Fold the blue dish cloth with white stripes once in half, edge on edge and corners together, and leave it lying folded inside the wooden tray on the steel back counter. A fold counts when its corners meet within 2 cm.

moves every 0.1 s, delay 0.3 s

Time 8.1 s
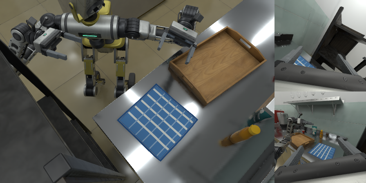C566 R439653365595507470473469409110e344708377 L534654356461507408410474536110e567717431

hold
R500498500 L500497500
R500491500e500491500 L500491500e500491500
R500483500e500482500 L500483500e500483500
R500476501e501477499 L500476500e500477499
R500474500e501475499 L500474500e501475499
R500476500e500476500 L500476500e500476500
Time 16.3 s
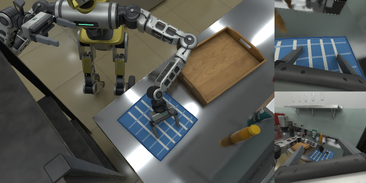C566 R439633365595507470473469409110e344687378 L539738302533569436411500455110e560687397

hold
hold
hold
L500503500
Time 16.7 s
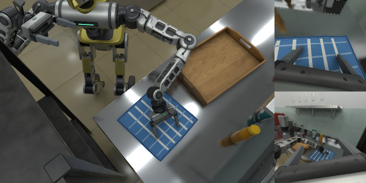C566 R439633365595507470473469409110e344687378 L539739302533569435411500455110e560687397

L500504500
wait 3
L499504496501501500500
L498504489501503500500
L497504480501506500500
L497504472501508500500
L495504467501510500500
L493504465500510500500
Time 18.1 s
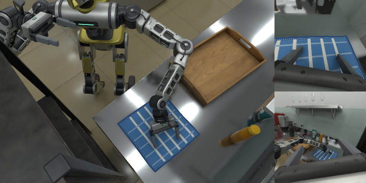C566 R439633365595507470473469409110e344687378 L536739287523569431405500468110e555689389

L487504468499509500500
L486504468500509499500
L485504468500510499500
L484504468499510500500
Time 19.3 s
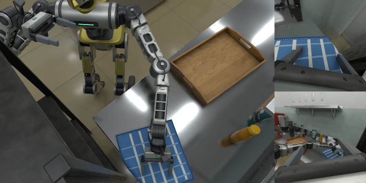C566 R439633365595507470473469409110e344687378 L522739253498566425400500503110e527693366

hold
hold
hold
L502493502
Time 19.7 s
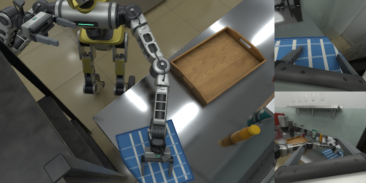C566 R439633365595507470473469409110e344687378 L522739253498566424400500503110e527693366

L504481506
L510471516501498500500
L516471529502495501500
L522479538503492501500
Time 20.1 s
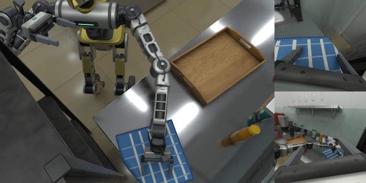C566 R439633365595507470473469409110e344687378 L522738254498566425400500503110e527692367

L524487544503491501500
L526491547504490501500
L527492547504490501500
L526493547504490501500
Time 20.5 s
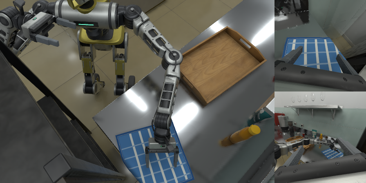C566 R439633365595507470473469409110e344687378 L528727265503568426400500496110e542686375

L526494548504490501500
L527494548504489501500
L527494548504489501500
L526494547503490501500
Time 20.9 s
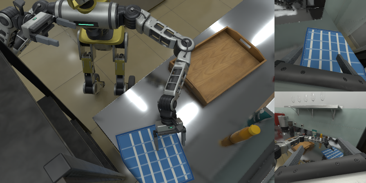C566 R439633365595507470473469409110e344687378 L539723285512571431402499481110e556683390

L526494547503490501500
L527494548504490501500
L526494548504490502500
L526494548504490502500
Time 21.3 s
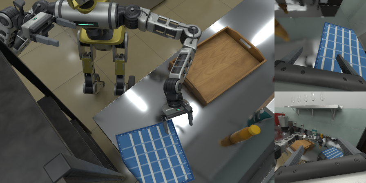C566 R439633365595507470473469409110e344687378 L550720305521575437406499467110e565681406

L526495548504490501500
L526497548504491501500e503497542
L526499548503493501500e499498544
L525503547502496500500e496499548
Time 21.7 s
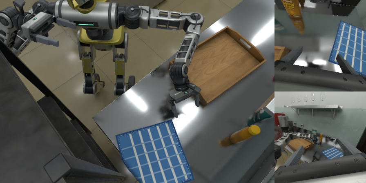C566 R439633365595507470473469409110e344687378 L561718325529578444412499453110e569679424

L523506545501498500500e492497547
L519507536e492500540
L514505526e492500528
L507503513
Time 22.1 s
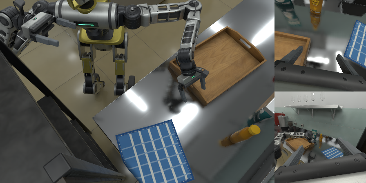C566 R439633365595507470473469409110e344687378 L572717346533580451417500444110e569677443

hold
hold
hold
L501506500500500500460
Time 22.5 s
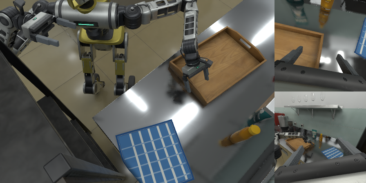C566 R439633365595507470473469409110e344688378 L578720358534580451417500444110e565677456

L501513499500500500460
L501519499500499500460
L500522498499499500463
L500520499
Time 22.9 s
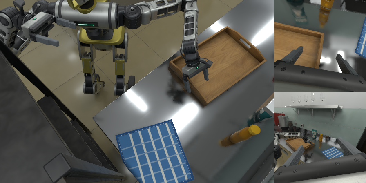C566 R439633365595507470473469409110e344687378 L578721358534581451417500444092e565677456

L500515499
L500508500
hold
L500500500
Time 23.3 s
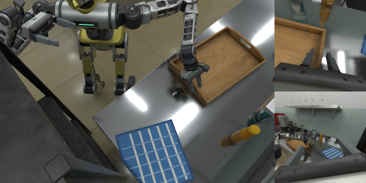C566 R439633365595507470473469409110e344687378 L578730357534580451418500443040e566677455

hold
hold
hold
L500500500500500500460
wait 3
